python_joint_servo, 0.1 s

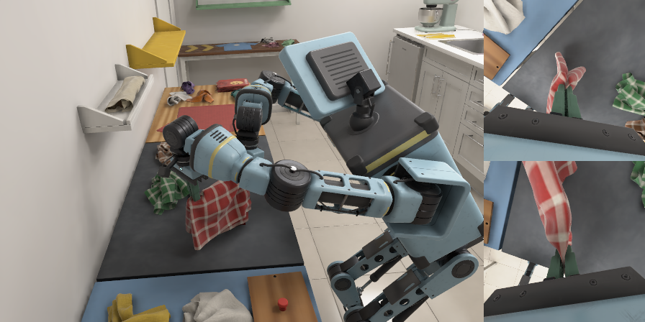R joints 149 17 -98 97 108 -83 42, 498 -18 967, 12 5 -99, 58 -81 4, 5. L joints 135 5 -77 41 -87 109 -105, 645 88 994, -8 -7 -99, 59 -81 1, 2. Torso joints 305. Base. Camera 548 1049 1600, -4 -88 -46, -100 7 -4
right.servo_j([2.598, 0.298, -1.705, 1.686, 1.877, -1.457, 0.733])
right.gripper.move(0.005)
left.servo_j([2.349, 0.095, -1.335, 0.721, -1.524, 1.896, -1.840])
left.gripper.move(0.002)
torso.move(0.305)
base.move(0.000, 0.000, 0.000)

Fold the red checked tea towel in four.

right.servo_j([2.571, 0.313, -1.690, 1.635, 1.856, -1.474, 0.536])
right.gripper.move(0.006)
left.servo_j([2.345, 0.143, -1.327, 0.761, -1.519, 1.888, -1.707])
left.gripper.move(0.001)
